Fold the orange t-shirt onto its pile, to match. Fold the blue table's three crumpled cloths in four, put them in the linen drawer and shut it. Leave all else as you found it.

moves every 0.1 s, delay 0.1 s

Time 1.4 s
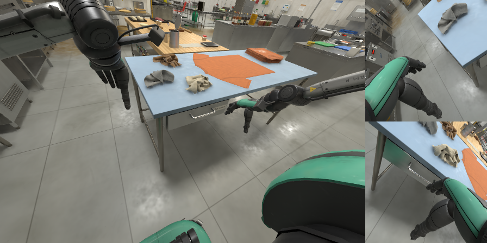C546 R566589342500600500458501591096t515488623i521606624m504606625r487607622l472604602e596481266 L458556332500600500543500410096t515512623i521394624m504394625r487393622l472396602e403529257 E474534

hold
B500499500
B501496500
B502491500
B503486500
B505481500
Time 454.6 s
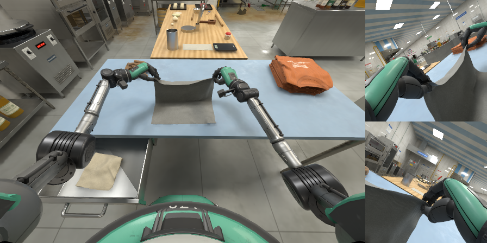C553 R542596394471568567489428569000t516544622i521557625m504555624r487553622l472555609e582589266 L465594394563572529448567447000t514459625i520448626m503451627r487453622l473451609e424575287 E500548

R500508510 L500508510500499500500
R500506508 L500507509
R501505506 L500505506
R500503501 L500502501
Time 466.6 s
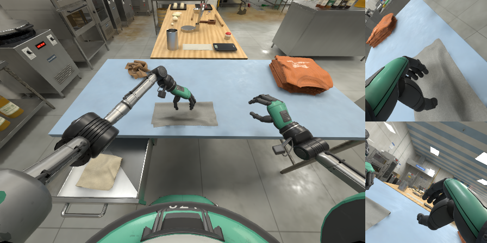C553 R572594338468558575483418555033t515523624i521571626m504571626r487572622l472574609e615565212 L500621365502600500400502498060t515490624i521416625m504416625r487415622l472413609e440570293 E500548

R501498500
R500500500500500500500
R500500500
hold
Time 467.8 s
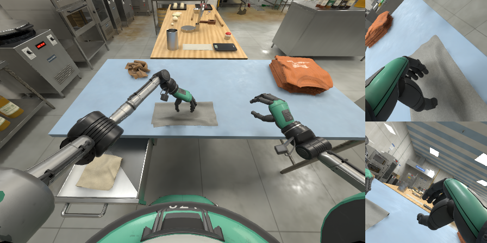C553 R573593339467557575483418555033t515523624i521571626m504571626r487572622l472574609e616565212 L501625365501600500400501499060t515490624i521416625m504416625r487415622l472413609e442570293 E500548

L499509500
L499508500
L499507500
L500505500
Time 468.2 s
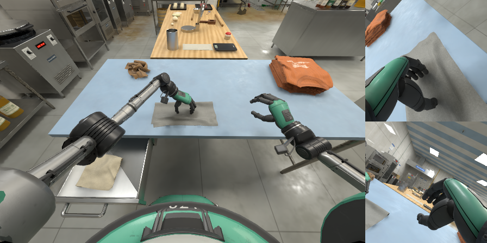C553 R573593339467557575483418555033t515523624i521571626m504571626r487572622l472574609e616565212 L501629365500600500400500499060t515490624i521416625m504416625r487415622l472413609e443570293 E500548

L500503500
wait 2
L500502500
Lt500498500i500502500m500502500r500502500l500502500
Lt500494500i500503500m500501500r500506500l500506500
Lt501488499i499506500m500502500
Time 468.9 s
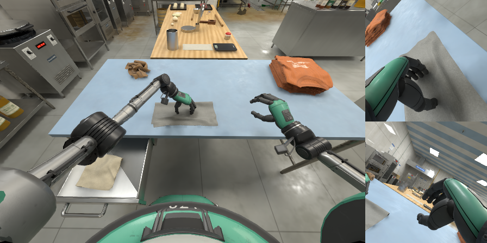C553 R573593339467557575483418555033t515523624i521571626m504571626r487572622l472574609e616565212 L501630365500600500400501499059t515491624i521417625m504416625r487416622l472415609e443570293 E500548

Lt501485499i499507500m500503500r500504500l500504500
Lt501486499i500508500m500505500r500503500l500503500
Li500507499m500505500r500505500l500504500
L499502499t500497500m500505500r500505500l500505500
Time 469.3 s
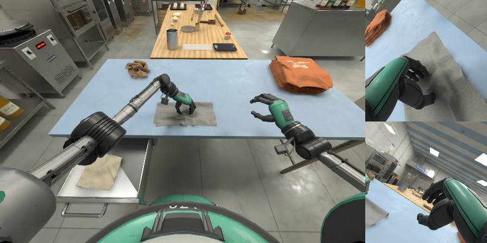C553 R573593339467557575483418555033t515523624i521571626m504571626r487572622l472574609e616565212 L501630365501600500400501499039t516475623i521423625m504421625r487422622l473421609e443570293 E500548

Lt500502500i500502500m500502500r500502500l500502500
Lt500507501i500498501m500500501r500498500l500498500
Lt499510501i500496501m500498501r500496500l500496500
Lt499509501
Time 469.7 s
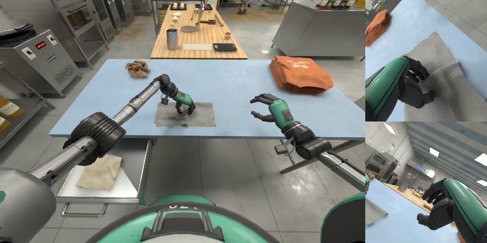C553 R573593339467557575483418555033t515523624i521571626m504571626r487572622l472574609e616565212 L501630365501600501400501499038t515477624i521426625m504423625r487424622l473422609e443571293 E500548

Lt500507500i500496500l500498500
Lt500505500
Lt500504500
Lt500499500i500501500m500501500r500502500l500502500
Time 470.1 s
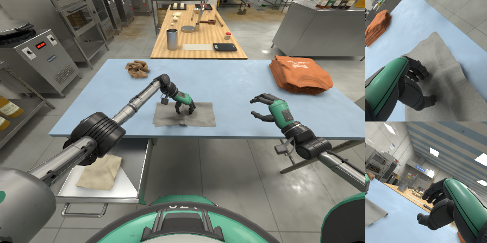C553 R573593339467557575483418555033t515523624i521571626m504571626r487572622l472574609e616565212 L501630365501600501400501499048t515485624i521422625m504423625r487422622l473420609e443571293 E500548

Lt501494500i500503500r500506500l500506500
Lt501487499i500506500m500503500
Lt501482497i500508499m500505499
Lt501484497i500508499m500506499r500503500l500503500
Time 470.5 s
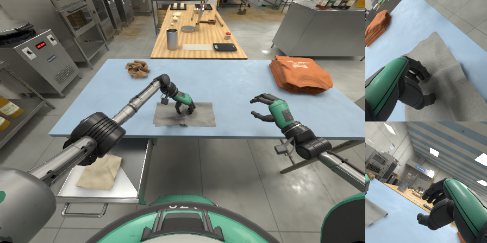C553 R573593339467557575483418555033t515523624i521571626m504571626r487572622l472574609e616565212 L501630365501600501400501499033t515474623i521427625m504426625r487428622l473425609e443571293 E500548

Lt501491498i500507499m500505499r500504500l500505500
Lt500498500m500504500r500505500l500505500
Lt500502501i500502500r500504500l500504500
Lt500501501i500502500m500502500r500503500l500503500
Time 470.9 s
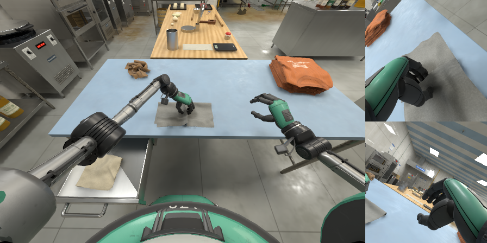C553 R573593339467557575483418555033t515523624i521571626m504571626r487572622l472574609e616565212 L501630365501600500400501499020t516467622i521433624m504431624r487433622l473431609e443571293 E500548

Lm500502500r500503500l500503500
Lt500499500i500502500m500502500l500503500
Lt500494499i500505500m500503500r500502500
Lt500492498i500506499m500504500l500502500
Lt500491498i500506499m500504500r500502500l500502500
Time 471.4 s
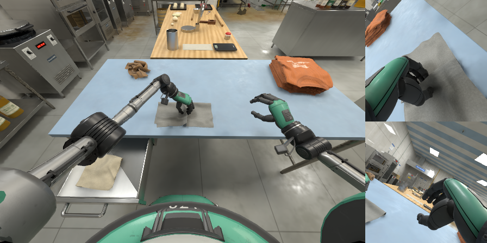C553 R573593339467557575483418555033t515523624i521571626m504571626r487572622l472574609e616565212 L501630365501600500400501499012t516463622i521437624m504435624r487436622l473435609e443571293 E500548

Lt501493498i500505499m500504499r500503500l500503500
Lt501494498i500504499m500504499r500503500l500503500
Li500504499r500503500
Lt500496499i500504499m500502500l500502500
